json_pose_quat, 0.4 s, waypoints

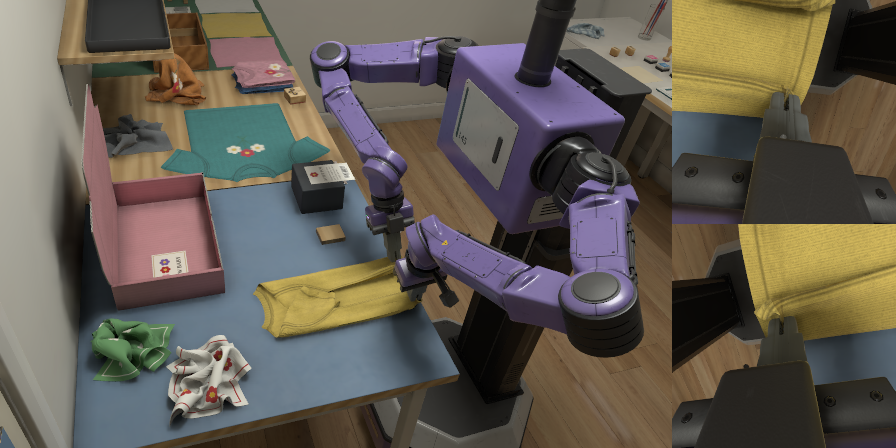R 283 10 42, -14 26 -96, 99 -2 -15, 2. L 285 129 42, -14 -26 -96, -99 2 14, 3. Base. Camera 750 825 896, -28 -71 -64, -95 31 7
{"right": {"position": [0.283, 0.010, 0.042], "rotation": [0.143, -0.714, -0.684, -0.042], "gripper": 0.002}, "left": {"position": [0.285, 0.129, 0.042], "rotation": [0.143, 0.700, -0.699, 0.041], "gripper": 0.003}, "base": [0.000, 0.000, 0.000]}

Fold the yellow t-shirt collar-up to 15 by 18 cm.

{"right": {"position": [0.302, 0.012, 0.080], "rotation": [0.159, -0.715, -0.680, -0.023], "gripper": 0.000}, "left": {"position": [0.304, 0.130, 0.079], "rotation": [0.160, 0.701, -0.695, 0.026], "gripper": 0.004}}
